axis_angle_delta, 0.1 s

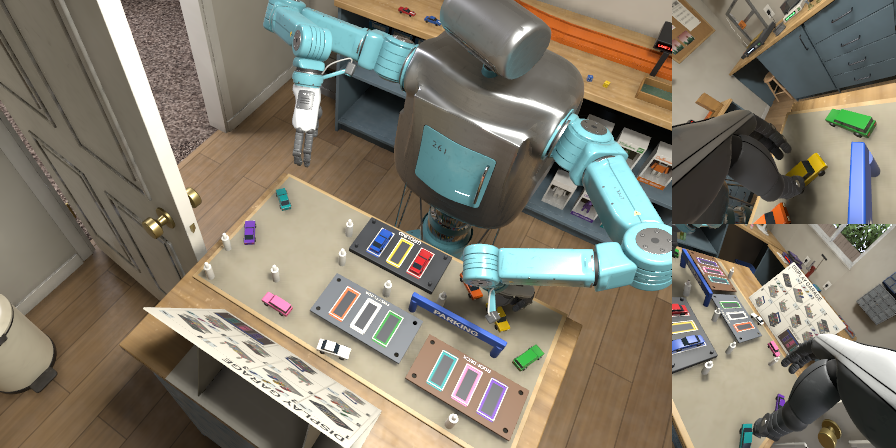R 403 -250 1110, 0 0 -100, 90 44 0, 80, tips 15 0 124, 21 94 125, 4 94 125. L 377 285 930, 0 0 -100, 79 -61 0, 36, tips 15 -21 124, 21 -72 125, 4 -73 125. Base. Camera 1009 279 1910, -48 -35 -81, -62 79 2

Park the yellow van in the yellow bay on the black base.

right position: 0.0 0.0 0.0; gripper: 8.0; thumb: 0.0 0.0 0.0; index: 0.0 0.0 0.0; middle: 0.0 0.0 0.0
left position: 0.0 0.0 -1.1; rotation: 0.55 -0.45 0.71 0.1; gripper: 3.7; thumb: 0.0 0.1 0.0; index: 0.0 -0.1 0.0; middle: 0.0 0.0 0.0
base: 0.0 0.0 0.0
